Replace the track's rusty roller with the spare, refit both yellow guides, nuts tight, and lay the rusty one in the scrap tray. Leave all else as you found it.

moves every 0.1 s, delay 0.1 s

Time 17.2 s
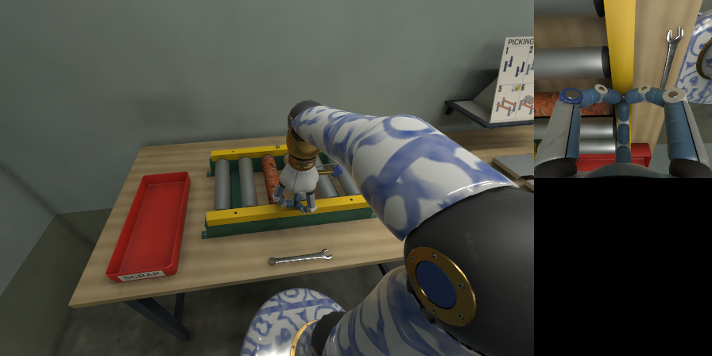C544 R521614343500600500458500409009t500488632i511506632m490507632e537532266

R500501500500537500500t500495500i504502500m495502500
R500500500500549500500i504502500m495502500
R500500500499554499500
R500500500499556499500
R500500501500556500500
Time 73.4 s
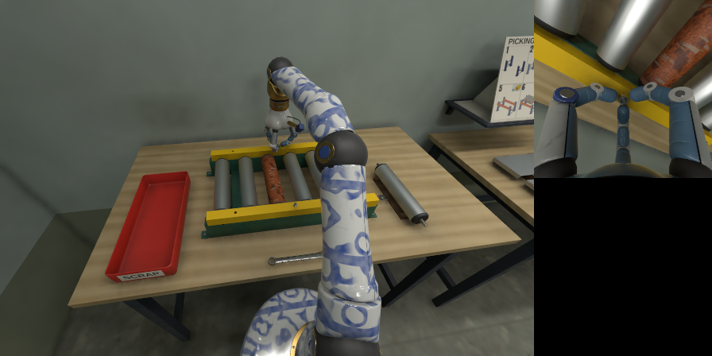C544 R512614409500600500400500499020t500483632i516509633m485509633e536564333

R500500500500555500500
R500500500500556500500
R500500500500556500500e497499499
R500499500500556500500
R501500500500555500500
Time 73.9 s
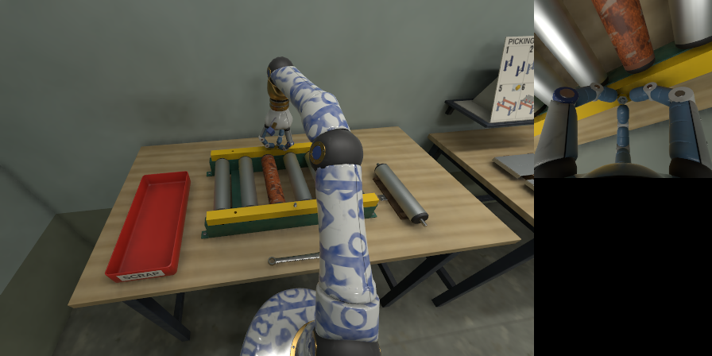C544 R512614409500600500449500586020t500482632i516509633m484509633e534563332

R500499500500555500500
R500499500500556499500
R500500500500556499500
R500500500500556500500
R500500500500555500500
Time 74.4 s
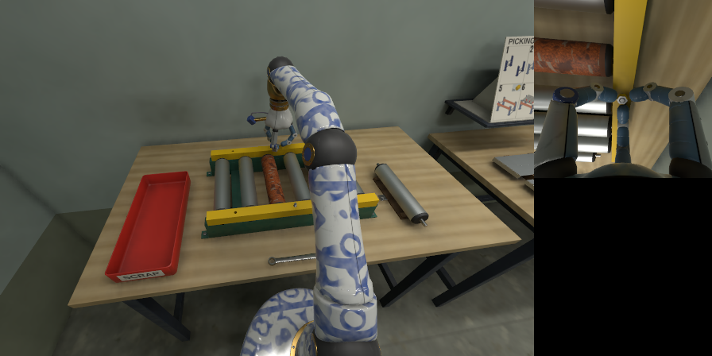C544 R512614409500600500549500587020t500482632i516509633m484509633e530562331

R500500500500555500500
R500500499501556499500
R501499499500556499500e498498498
R500499500500555500500
R501500501500555500500
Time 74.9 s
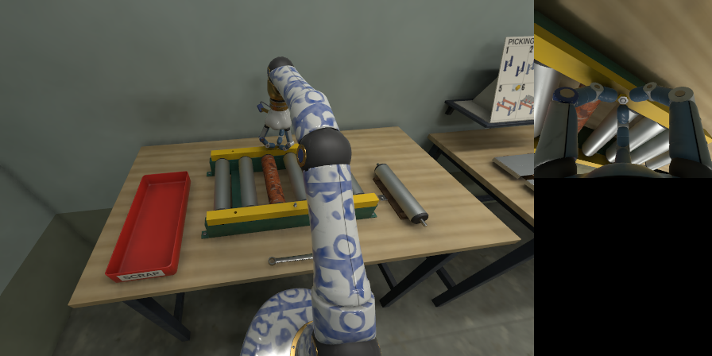C544 R512614409500600500600500501020t500482632i516509633m484509633e528562330

R500500500500556499500
R499500500500556499500
R500500500501552499500
R500499500501532500500
R500499500500511500500
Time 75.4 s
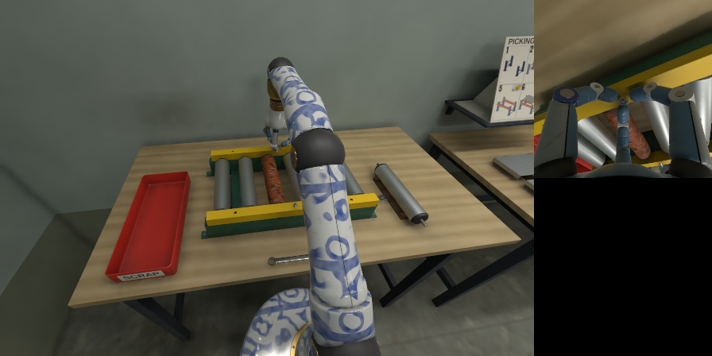C544 R512614409500600500563500422020t500482632i516509633m484509633e525561330

R500500500
R500500500500500500500
Rt500503500i498499500m502498500
R500500500500499500500t500505500i496497500m504497500
R500500499500498500500
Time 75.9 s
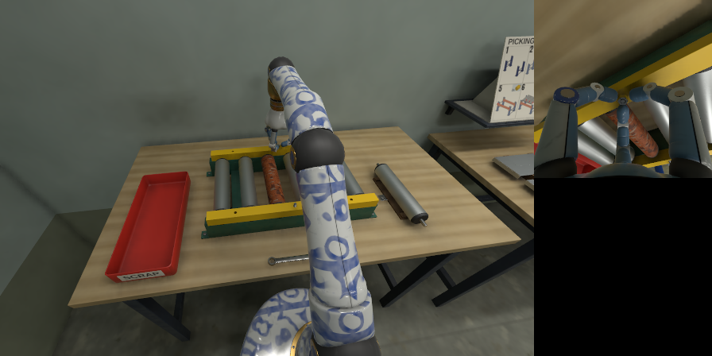C544 R512614409500600500562500421016t500485632i515509633m486508633e525561330

R500500499500498500500t500504500i496497500m505498500
R500500500500496500500t500504500i495498500m505498500
R500500500500488500500t500499500i495498500m501500500
R500500500500478500500t500501499i497498498m504498497
R500500500500464500500t500507495i491494492m511494491
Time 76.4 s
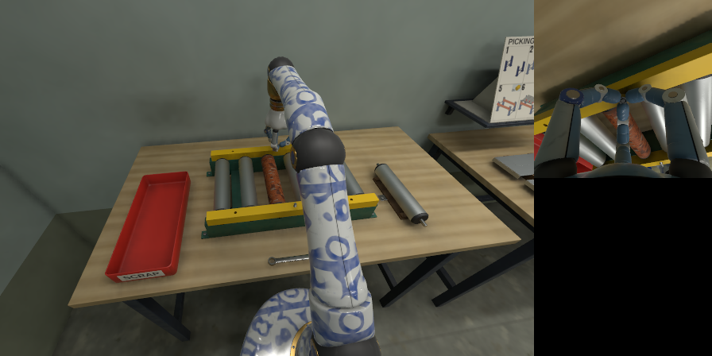C544 R512614409500600500576500435010t500487633i511506634m488506634e525561330

R500500500500451500500t500512492i486491487m516491487
R500500500500445501500t500512491i484490485m518490485
R500500500500444501500i484491486m517490486
R500500500500445500500
R500500501500445500500
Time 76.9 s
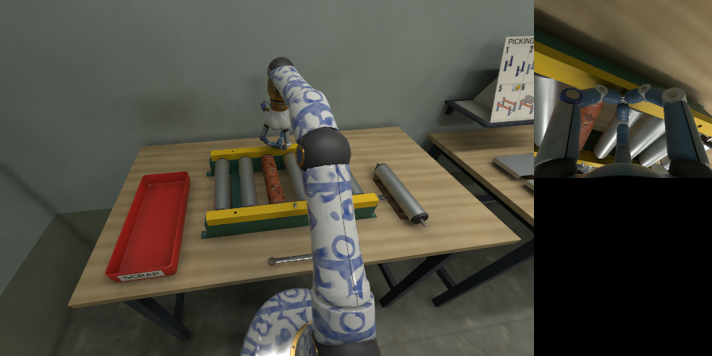C544 R512614409500600500596500527008t500488632i510505632m490506632e528561330

R500500501499444500500
R500500501500444501500e509503503
R500500500500444501500
R500500500500444500500
R500500501500445500500
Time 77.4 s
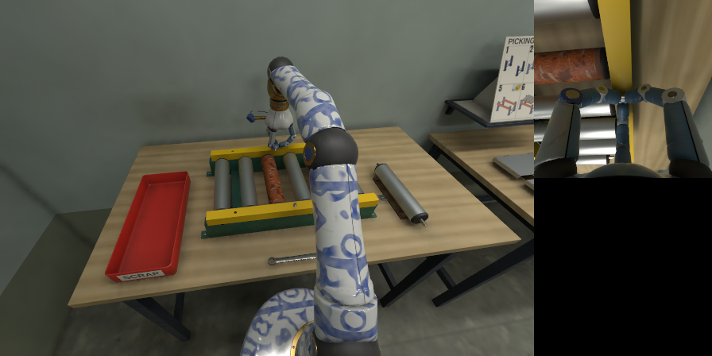C544 R512614409500600500525499597008t500488632i510505632m490506632e532562331

R500500501499445501500
R500500500499444500500
R500500500500444500500
R500500500500444501500
R500500501500445501500
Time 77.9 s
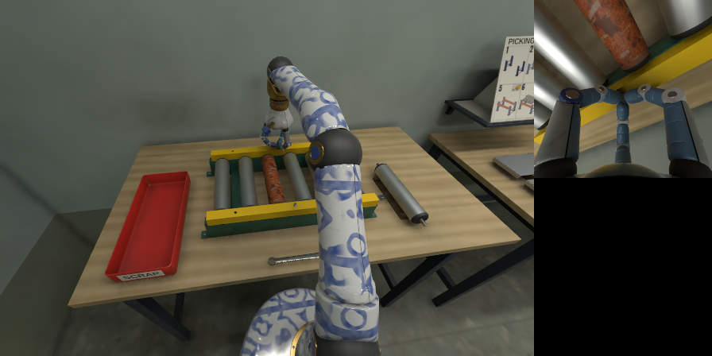C544 R512614409500600500428500570008t500488632i511505632m490506632e534563332

R500500501500445500500
R500500500500444500500e508505504
R500500500500444500500
R500500501500445500500
R500500501500444500500
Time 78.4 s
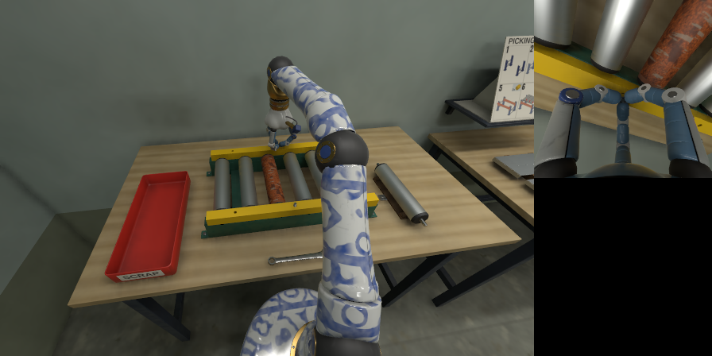C544 R512613409500600500404500473008t500488632i511505632m490506632e538565333

R500500501499444501500
R500500500499444501500m515490486
R500500500500448500500
R500500501501468500500
R500500501500489500500
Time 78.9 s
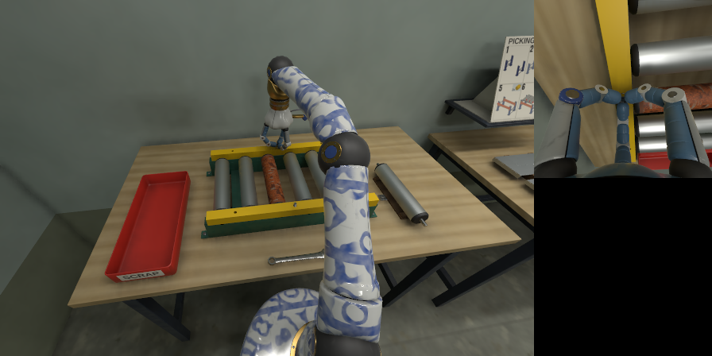C544 R512613409500600500461500408008t500488632i511505632m490506632e540566334

hold
hold
R500500500500500500500
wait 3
R500500500500501500500t500510493i486493488m513491489
R500500501500502500500t500504497i494497496m506496496
R500500501500503500500t500499500i500500501m500500501
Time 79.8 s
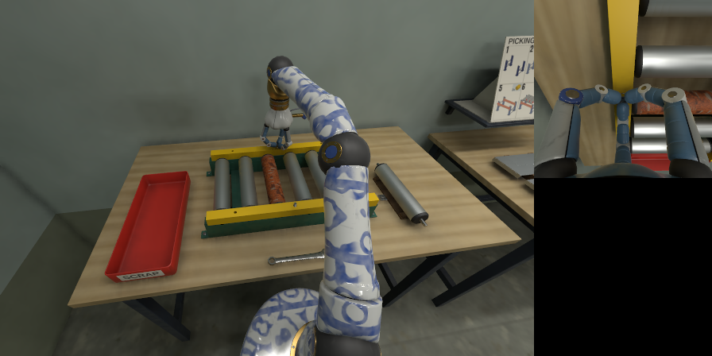C544 R512613409500600500462500407008t500488632i511505632m490506632e539566335

R500500501500504500500i501500500m499500500
R500500500500512500500t500498500i501501500m498501500
R500501500500522500500t500497500i501501499m498501499
R500500500500536500500t500495500i503502499m496502499
R500500500500549500500t500496500i503502499
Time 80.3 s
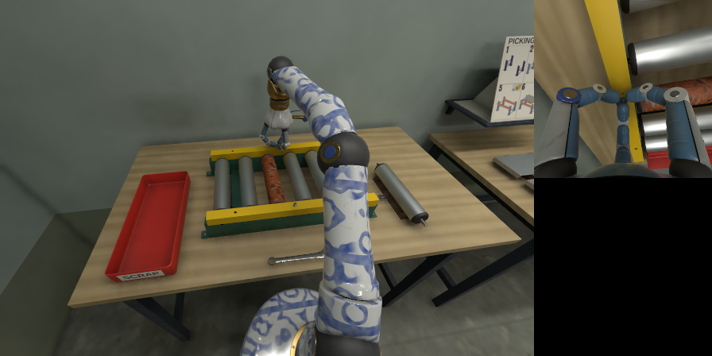C544 R512613409500600500433500426015t500484632i514507633m487508632e538566334

R500500500500555499500t500498500i503502500
R500500500500556499500i501501500
R500499500500555500500
R500499500500555500500
R500500500500556499500
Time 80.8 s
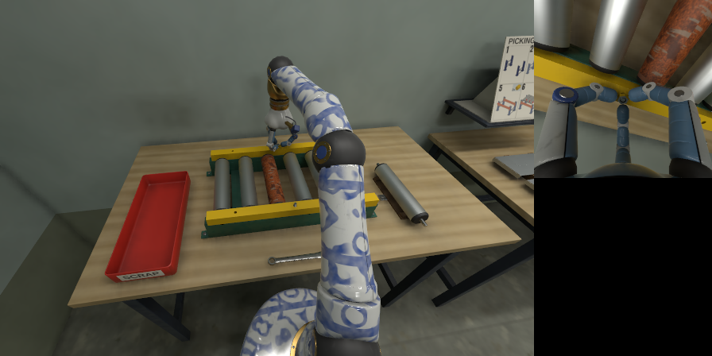C544 R512613409500600500402500520020t500482632i516508632m485509632e535564333

R500500500500556499500i500501500
R501499499500556500500t500500501
R500499500500555500500e499499497
R500500500500555500500
R501500500500556500500
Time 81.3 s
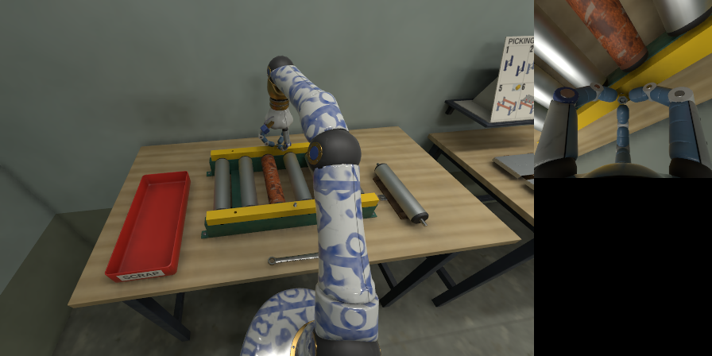C544 R512613409500600500468500595020t500482633i516509632m485509632e533563332

R500499500500556499500
R500500500500556499500
R500501500500555500500
R500499500501555500500
R500499500500556499500
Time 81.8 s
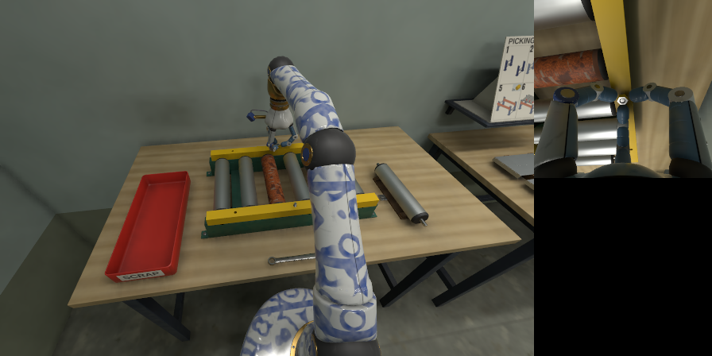C544 R512613409500600500566500575020t500482633i516509632m485509632e530562331

R500500500500556499500
R500500500500556500500
R500499499500555500500
R500499500500555499500
R500500500500556499500
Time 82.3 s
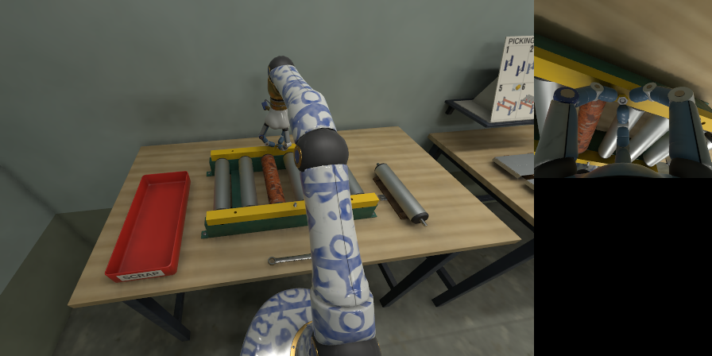C544 R512613409500600500600500491020t500482633i516509632m485509632e527562330

R500500500501556499500
R501499500501552499500e498498498
R500499500500532500500
R500500500500511500500
hold
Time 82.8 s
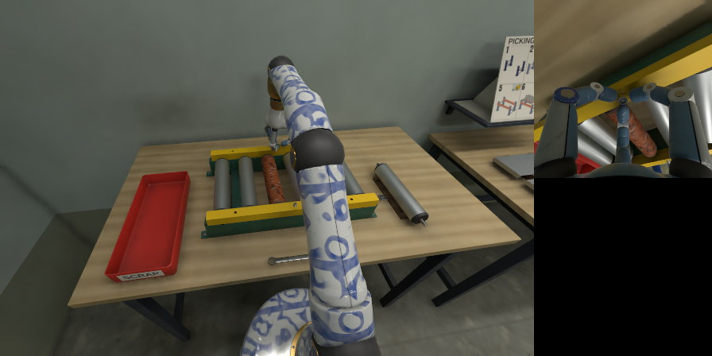C544 R512613409500600500562500421020t500482633i516509632m485509632e525562330

R500500500500500500500
hold
Rt500503500i498499501m502499501
R500499499500499500500t500505500i496498501m504498501
R500500499500498500500i496497500m504498500
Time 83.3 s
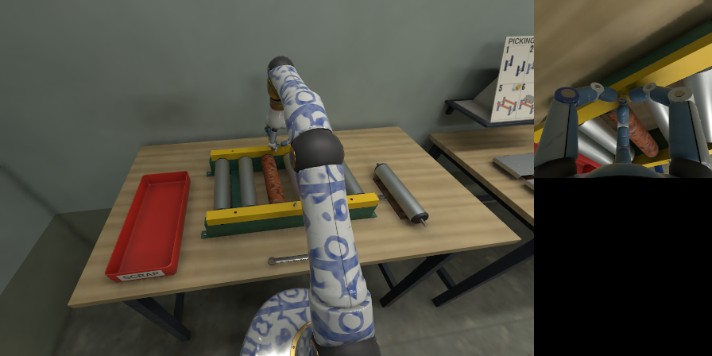C544 R512613409500600500562500421016t500485633i514509633m486508633e525562330

R500500500500498500500t500505500i495497500m505497500
R500500500500496500500t500505500i495497500m505497500
R500500500500488500500t500500499i499500499m501499499
R501500500500478500500t500504496i493496494m507496494
R501500500500464500500t500509492i487492488m513493488
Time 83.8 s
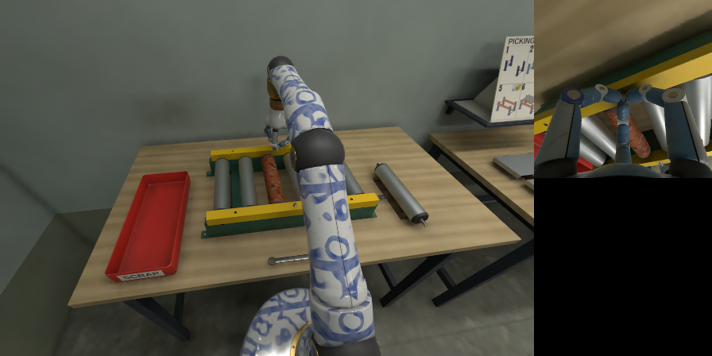C544 R512613409500600500576500435010t500488633i511507633m488506633e525561330

R500500500500451501500t500512491i485490487m516491486
R500499500500446501500t500512491i485491487m517491486
R500499500500445500500
R500499500500444500500
R500499500500444501500
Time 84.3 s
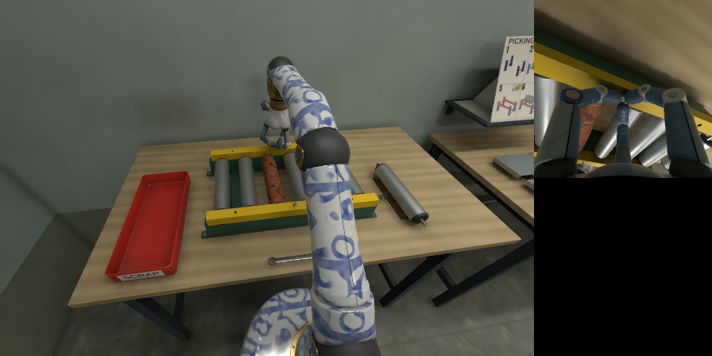C544 R512613409500600500596500527008t500488632i510506632m489506632e528561330

R501499500500444501500
R501499500500444500500
R500499501500445500500
R500500501499445500500
R500500501499444500500
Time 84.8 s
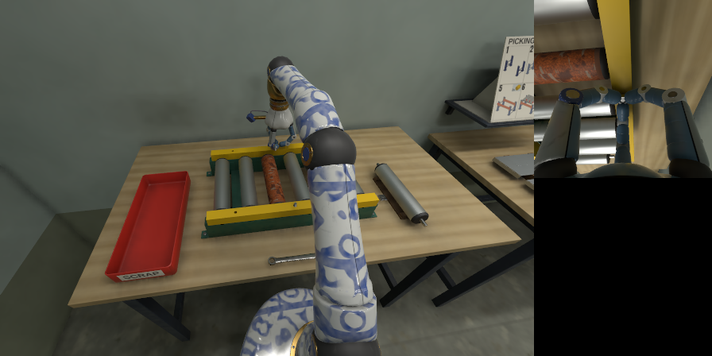C544 R512613409500600500535500594008t500488632i510506632m489506632e530562331

R500500501500444501500
R501500501500444501500e509503503
R501500501500444500500
R500500501500445500500
R500500501500445500500
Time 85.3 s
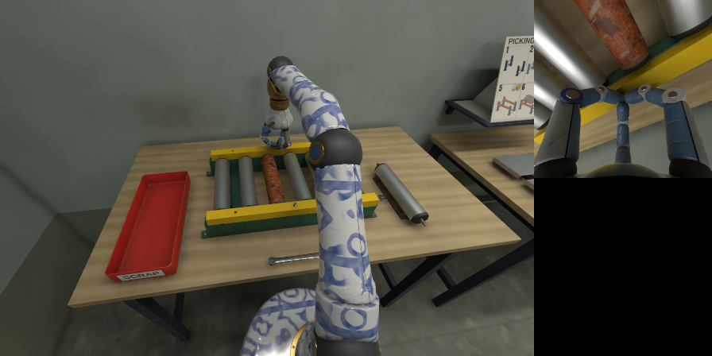C544 R512613409500600500429500570008t500488632i510505632m490506632e534563332

R500500501499444500500
R500500501499444500500
R500500501500445501500
R500500501500445501500
R500500501500444500500
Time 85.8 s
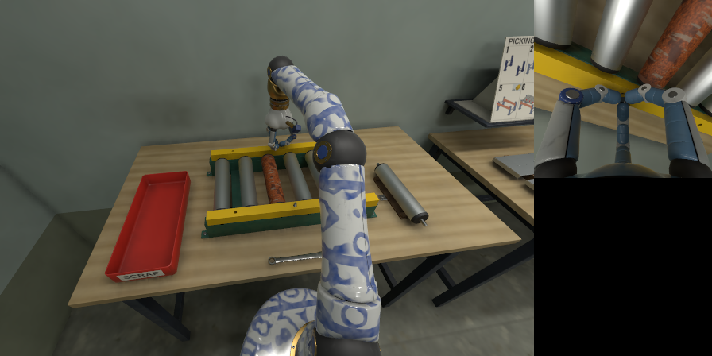C544 R512613409500600500404500473008t500488632i510506632m490506632e537564333

R500500500500444500500
R500499500500444501500e507505504
R500499500500448500500
R500499500500468500500
R500498500500489500500
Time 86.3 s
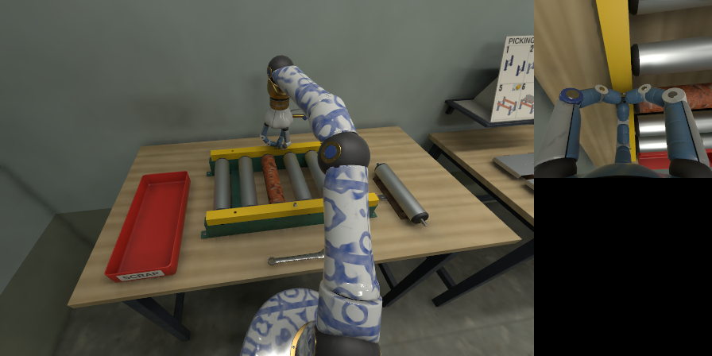C544 R512613409500600500461500408008t500488632i510506632m490506632e539566334

Rt500510493i486492489m514491488
R500499500500500500500t500508495i489494492m511493491
hold
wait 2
Re496497498
Re492495496
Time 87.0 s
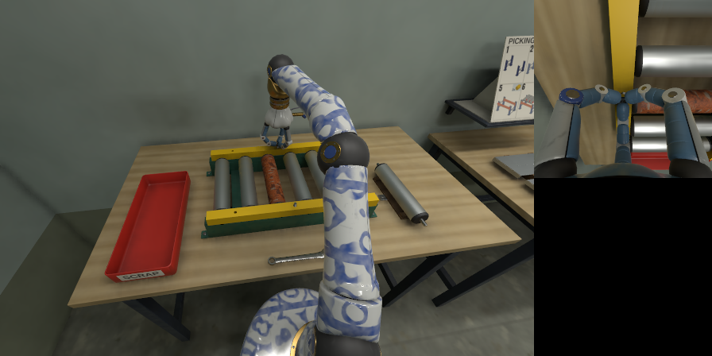C544 R512612409500600500463500407008t500488632i510506632m490506632e538566334

Re490494496
Re490494496
Re489494496
R500496500
R500490500
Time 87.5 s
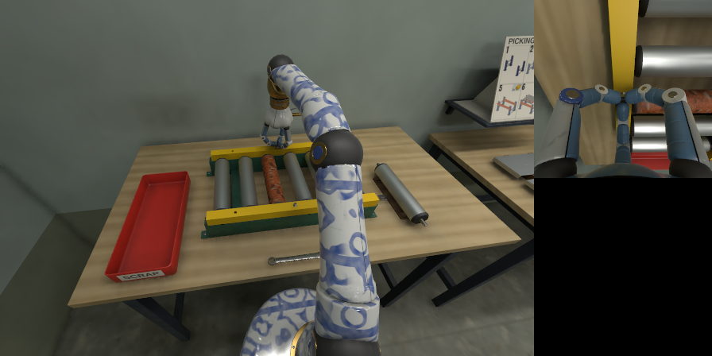C544 R512612409500600500463500407008t500488632i510506632m490506632e533563332

R499486494500505500500
R495488481500516500500
R492492467500526500500e502465466
R490496456500534500500t500510493i487493490m513492489
R487498451500538500500t500511493i486492489m514491488
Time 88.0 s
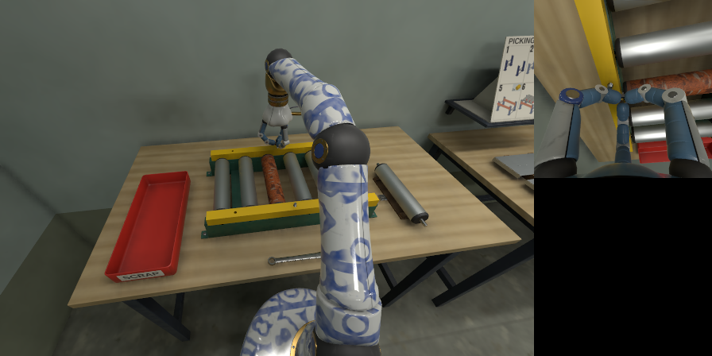C544 R509607399500600500438500421008t500488632i510506632m490506632e534551319

R488499450499540500500t500512491i484491487m516490486
R487499450499540500500
R487499449499540500500
R486498449499540500500
R487499450499540500500
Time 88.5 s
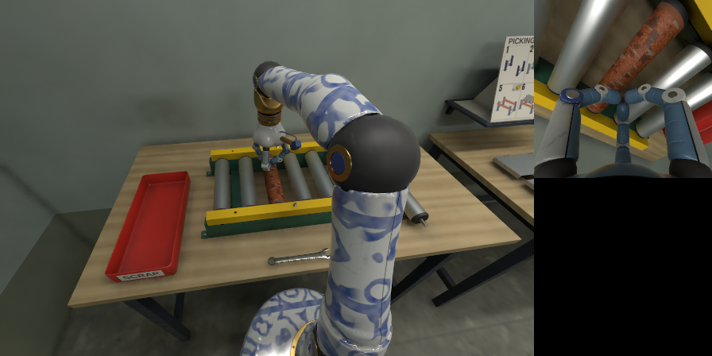C544 R502607372500600501401500484008t500488632i510506632m490506632e532537293

R487499450499540500500
R487499450499540500500
R487499450498540500500
R486499450498539500500
R486499450499539500500
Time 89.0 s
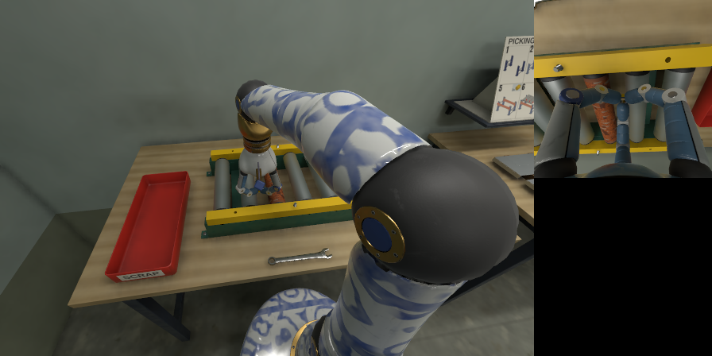C544 R495607345500600501417499556008t500488632i510506632m490506632e532533270

R486498450499540500500
R486500451499540500500
R487505452499538500500
R489516460499531500500
R494533477499517500500
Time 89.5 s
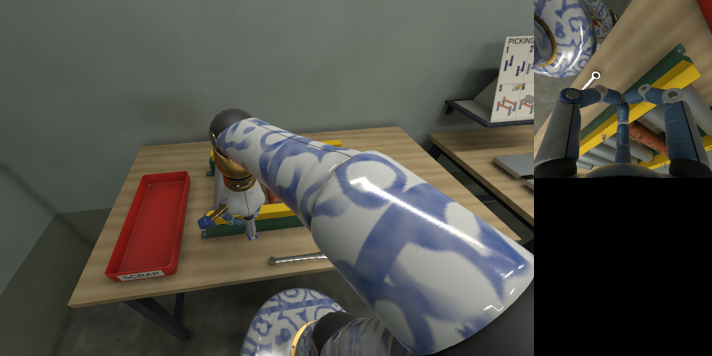C544 R489609318500600501476499597008t500488632i510506632m490506632e534534250

R497545492499506500500
R499547498
R500542500
R500533500
R500524500
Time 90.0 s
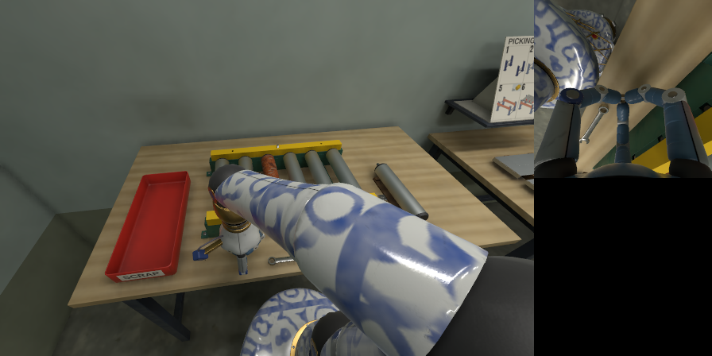C544 R488632314500600500486500599008t500488632i510506632m490506632e532533258

R500516500500500500500
R500509500
Rt500511492i486492488m514490487
R500501500t500508495i489494492m511492491
hold
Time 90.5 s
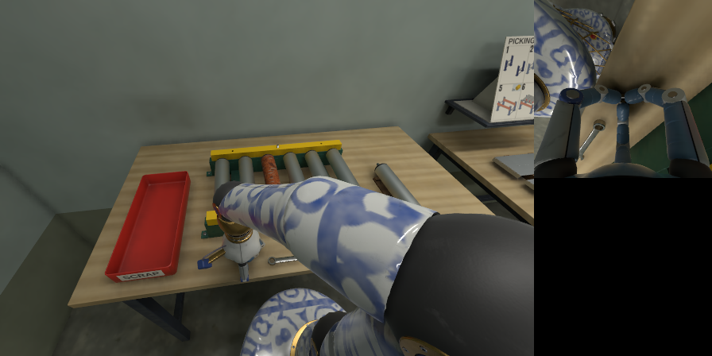C544 R487638314500600500486500599008t500488632i510506632m490506632e531533261

hold
R500499500t500505497i494497496m506495495
Rt500501500i499500500m501499500
Rt500499500i501500500m499500500
Rt500498500i501501500m499501500
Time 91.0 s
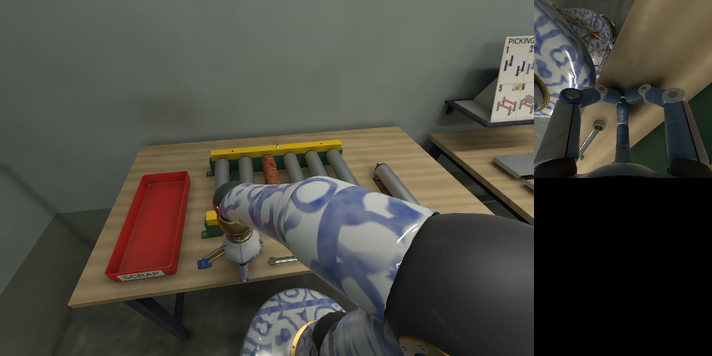C544 R487638314500600500486500599010t500487633i511506633m489506633e531533261

Rt500498499i502501499m498501499
Rt500497499i502501499m498501499
Rt500495500i505503500m496503500
hold
Ri503502501
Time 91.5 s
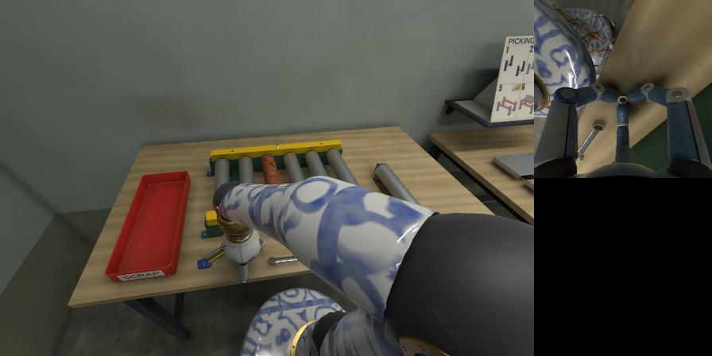C544 R487638314500600500486500599020t500482632i516509632m485509632e531533261

hold
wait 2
R500489500t500495500i504502500m496502500
R500477500t500490500i509505500m491505500
R500466500t500486502i513508503m487507503
R500458500t500486507i515509510m484509510e501503477
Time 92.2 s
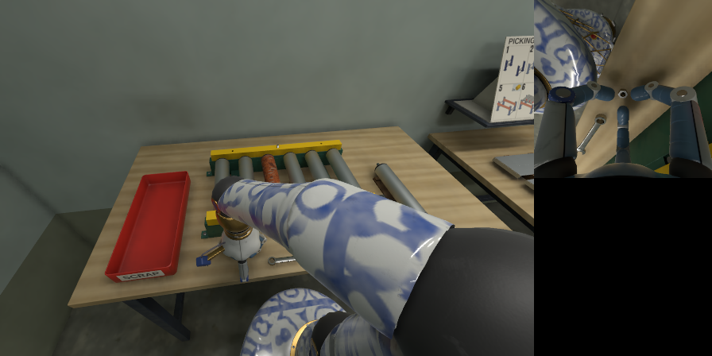C544 R487632314500600500486500599034t500474633i522512633m479512633e532533256

R500452501t500484513i513508512m487508512
R502452502t500483511i516509510m484509510
R512458510t500482506i516509505m484509505
R523468518t500482502i517510502m483510502
R532482525t500482500i517510500m483510500
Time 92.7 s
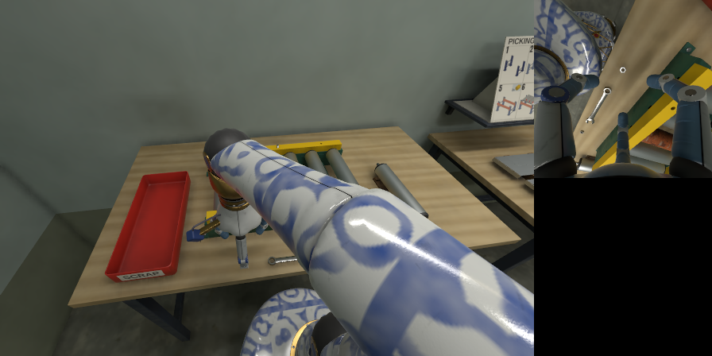C544 R491608317500600501486499599087t500449647i545526646m455526646e533535248

R538494529500500500500t500480500i516510500m483510500
R541500531t500487500i513507500m487507500
R541501531t500489500
R538500528t500495500i503502500
R533500525t500498500
